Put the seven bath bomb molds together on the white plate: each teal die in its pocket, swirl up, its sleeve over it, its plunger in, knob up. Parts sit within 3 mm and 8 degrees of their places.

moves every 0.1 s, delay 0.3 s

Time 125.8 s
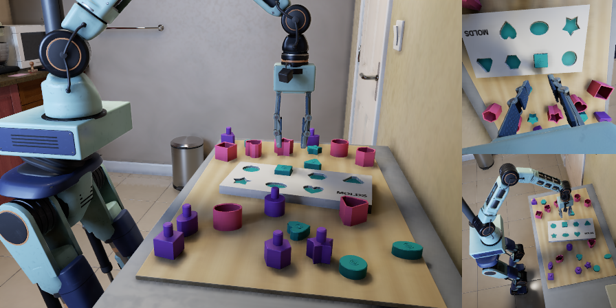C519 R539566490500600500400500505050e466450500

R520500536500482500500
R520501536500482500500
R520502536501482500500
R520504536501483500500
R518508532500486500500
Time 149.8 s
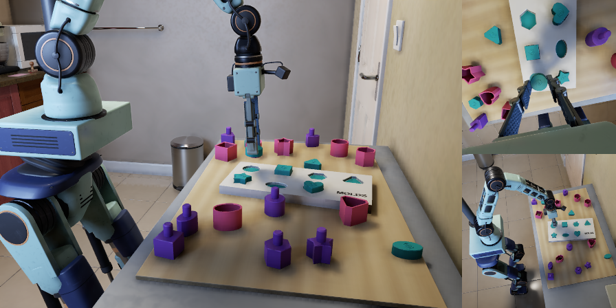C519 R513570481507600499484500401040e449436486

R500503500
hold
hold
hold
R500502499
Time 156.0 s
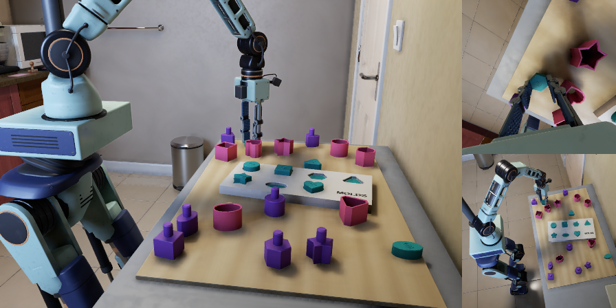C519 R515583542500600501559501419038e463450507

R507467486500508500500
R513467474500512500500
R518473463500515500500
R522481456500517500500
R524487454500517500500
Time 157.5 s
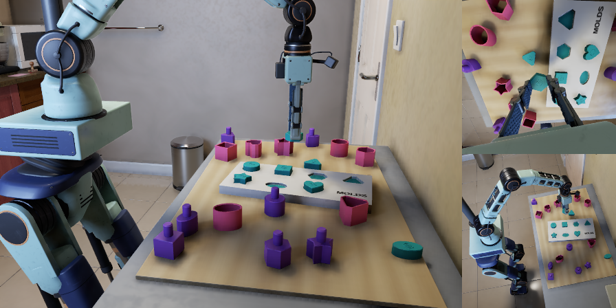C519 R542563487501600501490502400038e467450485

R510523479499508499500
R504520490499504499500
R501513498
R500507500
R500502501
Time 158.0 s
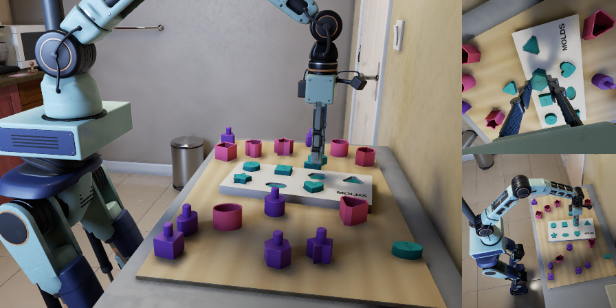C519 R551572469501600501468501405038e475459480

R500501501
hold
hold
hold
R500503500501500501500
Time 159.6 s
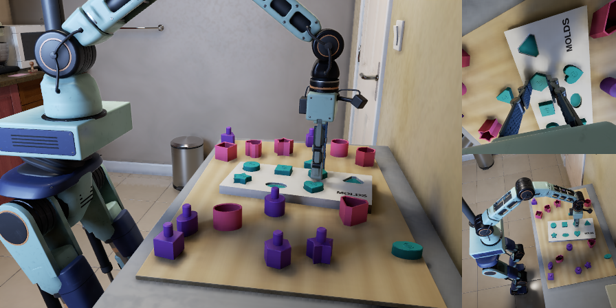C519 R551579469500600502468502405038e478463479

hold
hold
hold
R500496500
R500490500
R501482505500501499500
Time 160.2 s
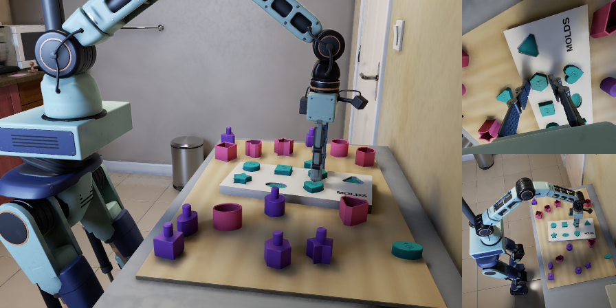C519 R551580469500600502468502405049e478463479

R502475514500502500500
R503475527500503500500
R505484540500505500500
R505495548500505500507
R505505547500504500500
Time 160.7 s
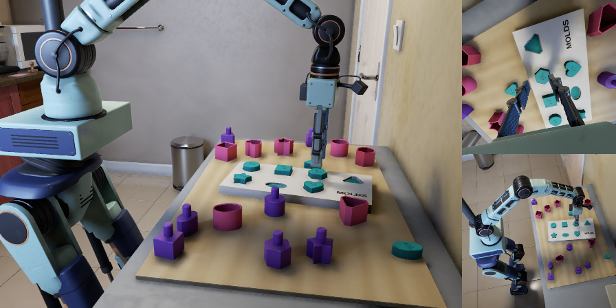C519 R552570475500600502465502406049e475459482

R504510537500503500500
R502514521500502500500
R501514508
R500510503
R500504501
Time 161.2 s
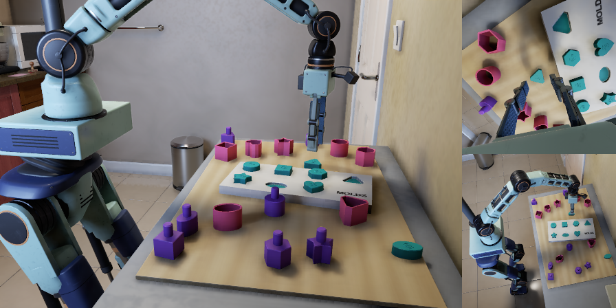C519 R554571495500600501459501409056e476460492

R500502500
hold
hold
hold
R500506500
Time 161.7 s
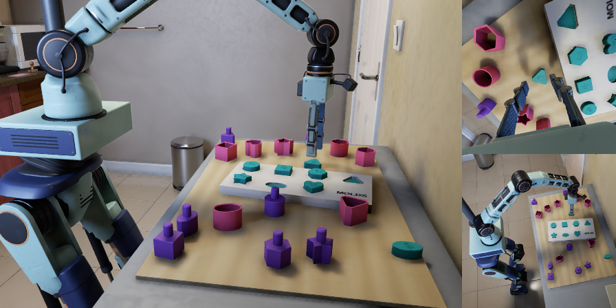C519 R555575496500600502459502409056e478463493

R500513499
R500517499499501500500
R500516500
R499512501
R500508500
hold
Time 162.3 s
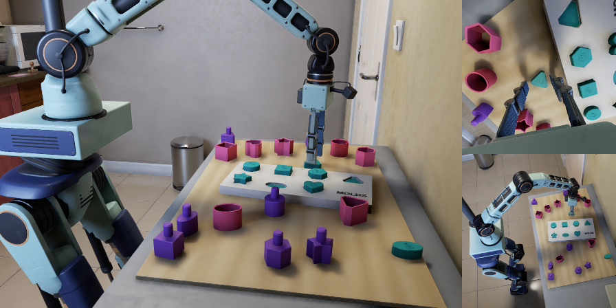C519 R555581496500600501458501409056e479466493

hold
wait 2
R500500500500500500460
R500500500500500500460
R500500500500500500460
R500500500500500500460
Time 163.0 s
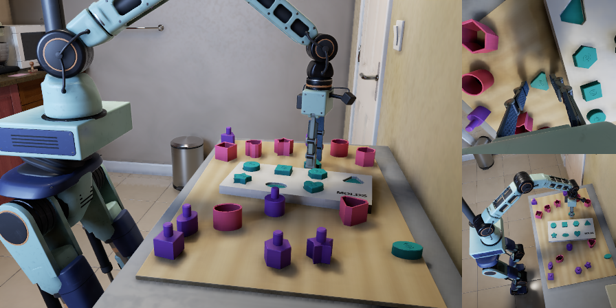C519 R555583496500600501458501409056e480466493

R500500500500500500460
hold
R500499500
R500494500
R501486498
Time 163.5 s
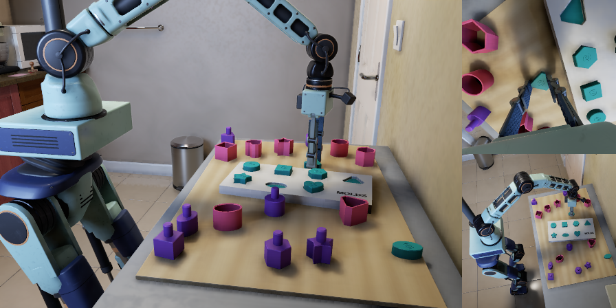C519 R555583496500600501458501409039e480466493

R504476493500499500500
R508471485500498500500
R514473472500497501500
R519482462500496501500
R523492455500496500500
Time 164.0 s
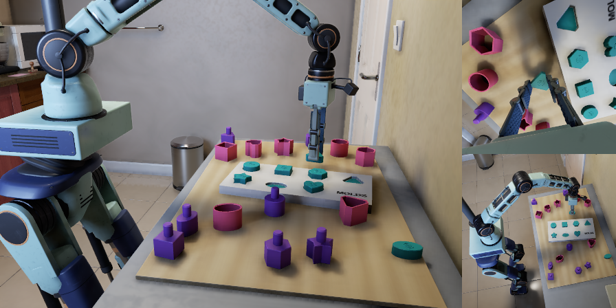C519 R556574493501600501459501409039e478463491

R524499454500496500500
R522505458500496500500
R519509464500497499500
R512513475
R506514489
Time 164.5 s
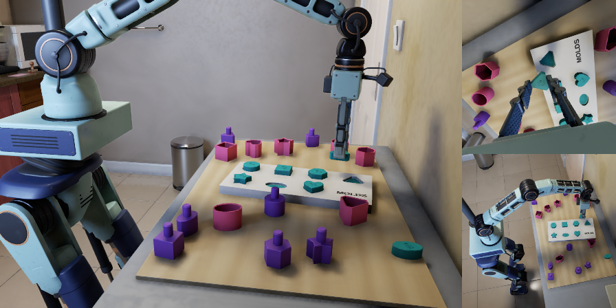C519 R568569470499600501466501406039e485474479

R503510497
R501506499499499500500
R500503500
R500502501500500500500
hold
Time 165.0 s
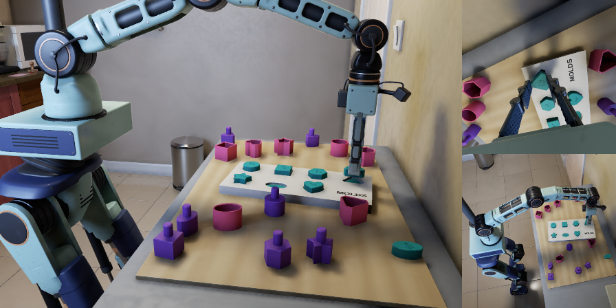C519 R571575463500600501468501405039e488482475

hold
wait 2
R500502500
R500504499
R500505499500500499500
R500505500
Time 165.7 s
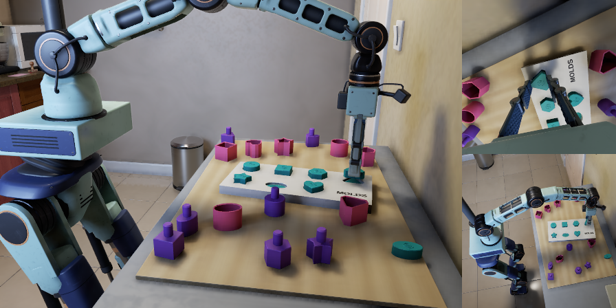C519 R571576463500600501468501405039e488482475

R500505501
R500505500
R500505500
R500503500
R500502500
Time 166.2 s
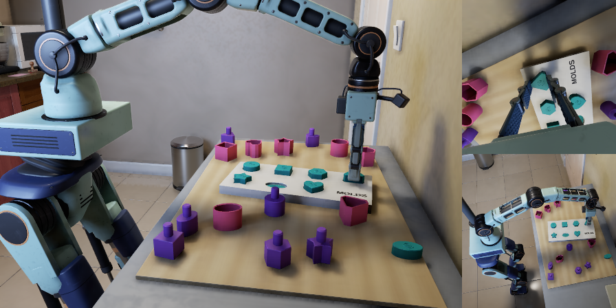C519 R571579463501600501468501405039e488482475

hold
hold
R500501500500500500511
hold
hold
hold
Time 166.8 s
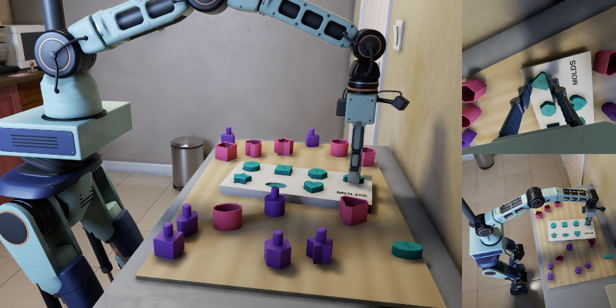C519 R571579463501600501468501405039e488483475

R500496500
R500490500
R500483496
R500477490
R501476477499500498500
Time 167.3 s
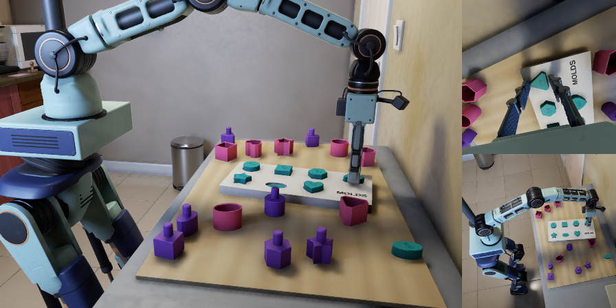C519 R571578463501600501468501405050e488482475

R500482463499500496500
R500489452499500494496
R501494448498500494500
R501497449498500494500
R501499449498500494500
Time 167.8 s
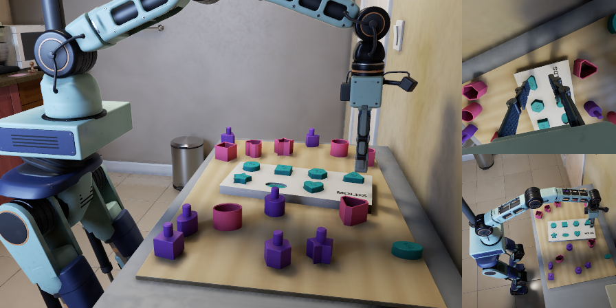C519 R571568448507600499468501405050e484476469

R501499447497500494500
R501500448497500494500
R501500447497500494500
R501501448498500494500
R501503452498500495500
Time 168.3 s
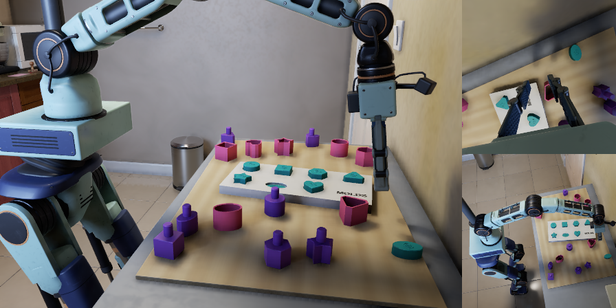C519 R572567419517598495468501405046e481477456

R501507455498500495500
R501511466498500496500
R500514481
R501512493
R501508498
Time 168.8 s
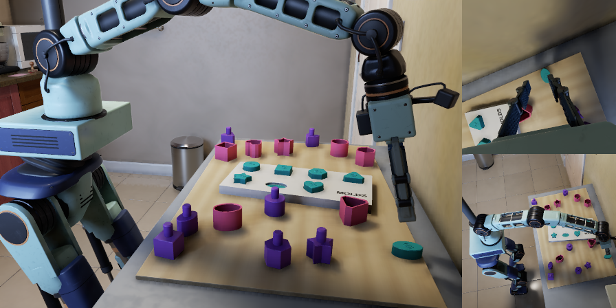C519 R572569395526596492468501405046e479486443

R500504500
R499503501
hold
hold
hold
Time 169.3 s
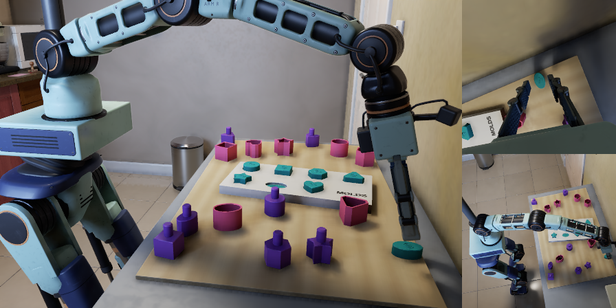C519 R572574393527596492468500405046e479488442

R500506500
R501513500
R501518500500501500500
R500517500
R500512500
R500507500
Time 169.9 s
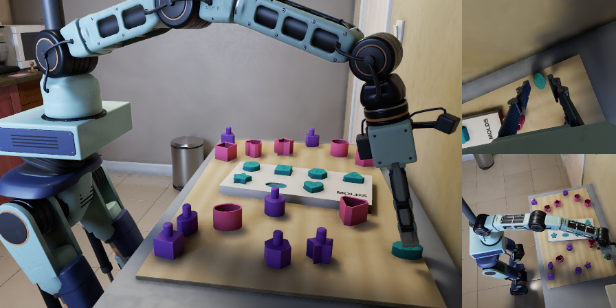C519 R572578393527596491468500405046e480490442

R500503500
hold
hold
R500500500500500500460
R500500500500500500460
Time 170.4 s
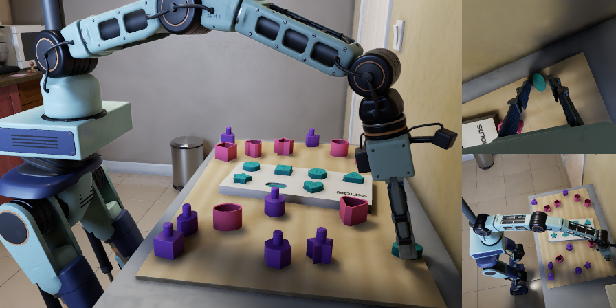C519 R572582393527596491467500406046e480492442

R500500500500500500460
R500500500500500500461
hold
hold
R500498500
R500493500
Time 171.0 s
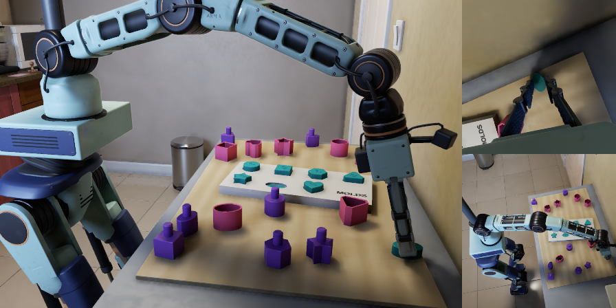C519 R572582393527596491467500405029e480492442

R498486502
R491477511500501500500
R484472521
R476474531500502500500
R470483538501502501500e482447528
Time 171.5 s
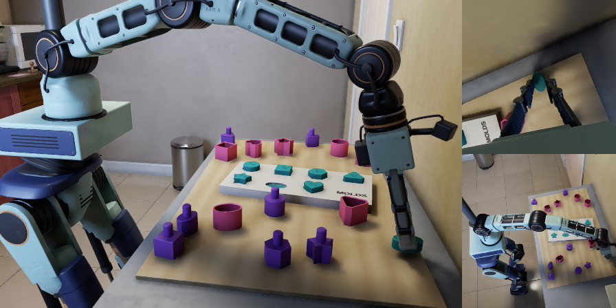C519 R571578394527596491467500406028e480490442

R467490543501503501500
R466495544
R465499544500502501500
R465500544500502501500
R466501545501503501500
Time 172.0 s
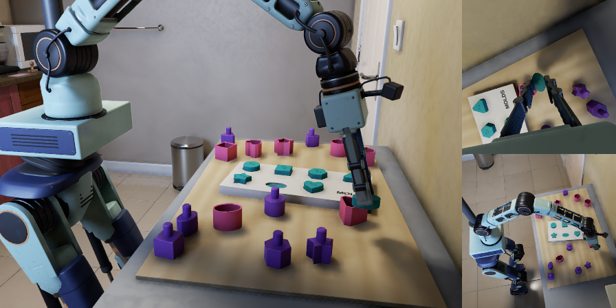C519 R555567415527596490463501407028e469457458

R467501544501503502500
R466501544
R467501543500502501500
R468504541
R472508537501502501500
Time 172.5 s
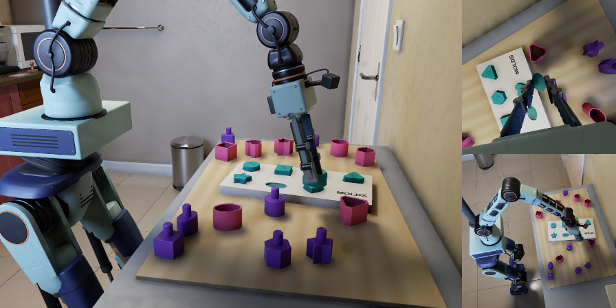C519 R539568437526596489459500409028e460445470

R481512526
R490515514
R496512505
R499507501
R500504500
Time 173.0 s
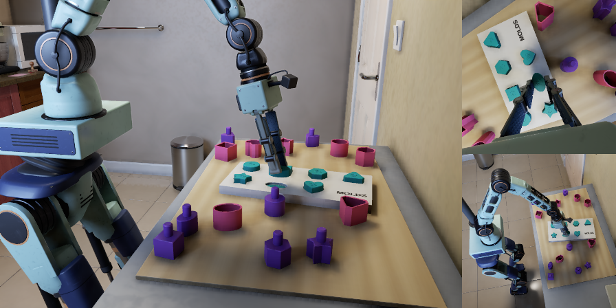C519 R525573456526596488457501410028e453439482

R500502500
hold
hold
hold
R500502500
R500505500
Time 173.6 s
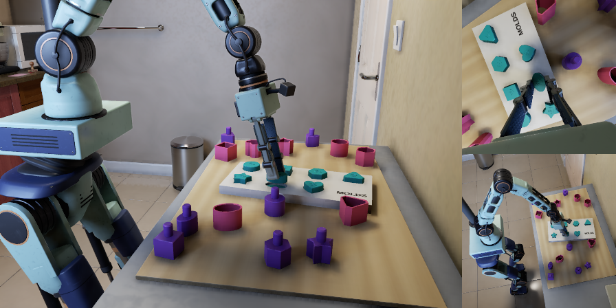C519 R524575457525596489457501410028e454439482

R500506500
R500505500
R499505500
R499505500
R500504500
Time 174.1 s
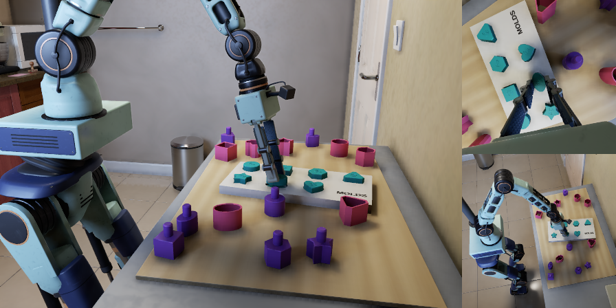C519 R524577457525596489457501410028e456440481

R501503500
R501502500499500500500
hold
hold
R500500500500500500511
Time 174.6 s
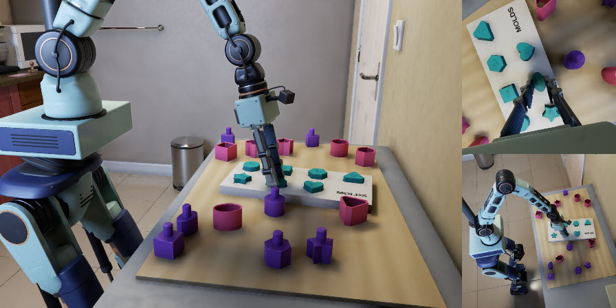C519 R524579457525596488457500410028e457441482

hold
hold
hold
hold
R500494500
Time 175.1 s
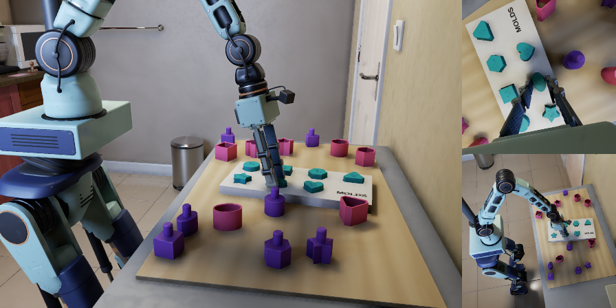C519 R524579457525596488457500410040e457441482

R499487499501500500500
R495478493501497502500
R490473485502493504500
R483475474503489506500
R476482465503487508514
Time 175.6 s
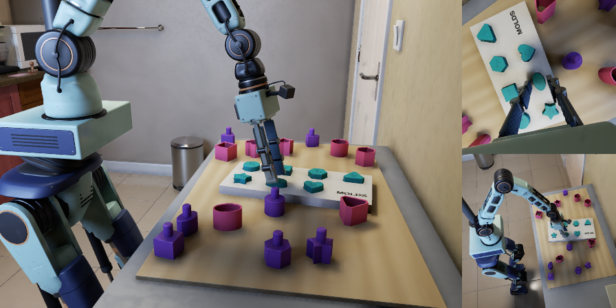C519 R524575456525596489457500410040e455440482

R473489459503486509500
R472496459502486509500
R472500458501486508500
R472503458501486508500
R475506462501488508500
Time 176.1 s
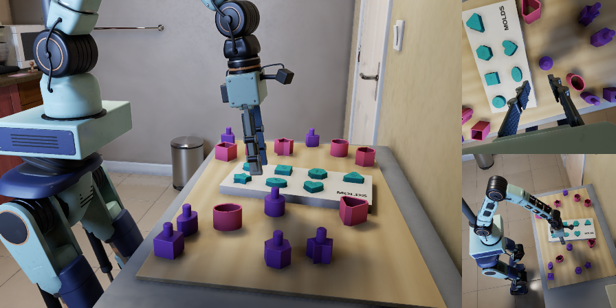C519 R511565437512599498481500402054e445436467

R479510468500491506500
R487513481499495504500
R493513491
R499510498
R500505499
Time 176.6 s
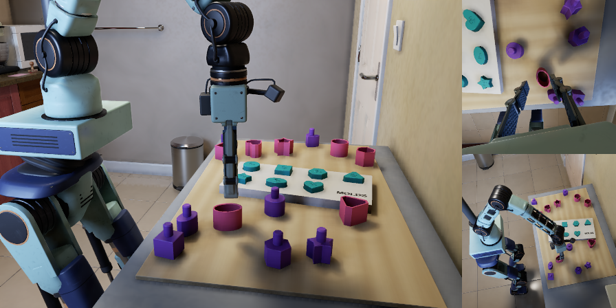C519 R498569419501600500501500400054e446440457

R500503500
hold
hold
hold
R500506500
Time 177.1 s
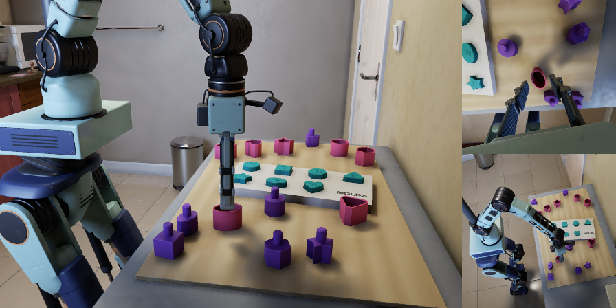C519 R498572418500600500501500400054e447441456

R500513500501499500500
R500517500
R500517500
R500513500
R500508500
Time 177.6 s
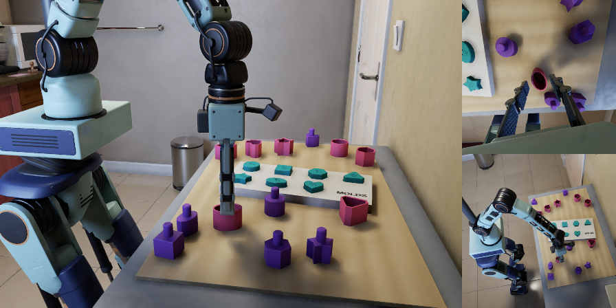C519 R498576418500600501502501400054e449443454

hold
hold
hold
hold
R500500500500500500460
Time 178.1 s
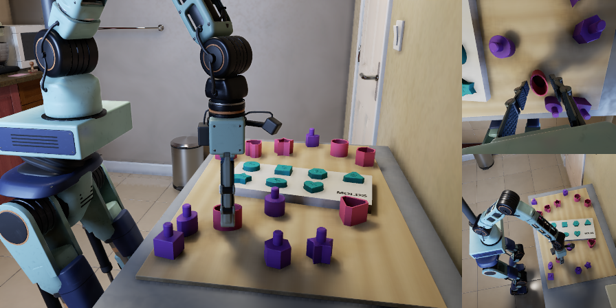C519 R498580418500600501501501400054e451445452

R500500500500500500460
R500500500500500500460
R500500500500500500460
R500500500500500500490
R500500500500500500490
R500499500500500500490
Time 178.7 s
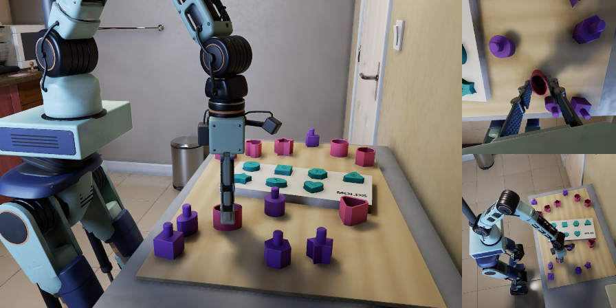C519 R498580418501600501501501400036e451445452

R500494500
R501486501500501500500
R504476505500504500500
R509468512500508500500
R517468523500511500500
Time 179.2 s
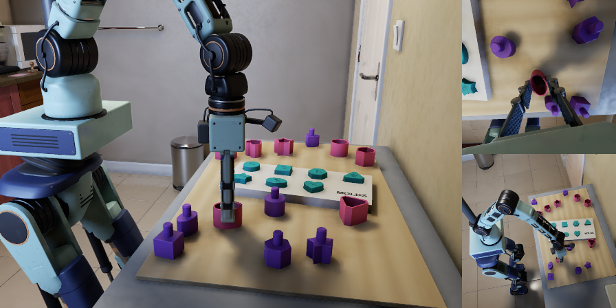C519 R498578418501600501501501400036e450443453

R524474533500512500500
R528485539500513500500
R530493541500513500500
R530499542500513500500
R530502542500513500500
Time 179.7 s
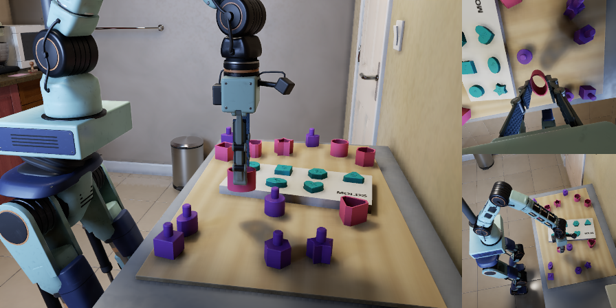C519 R508563432501600500481500402036e448438465

R527505538501512499500
R524509533501510499500
R516513522500506499500
R508514511500503500500
R502510503
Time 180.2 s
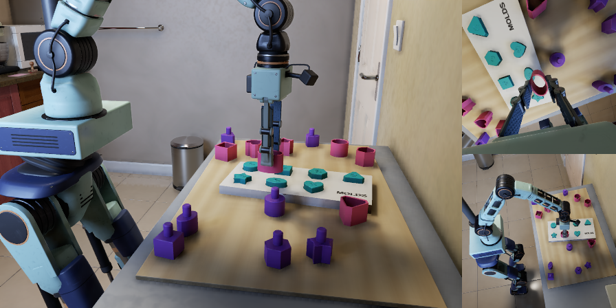C519 R523565453501600500459501409036e457442474

R500505500
R499503499
hold
hold
R500500500
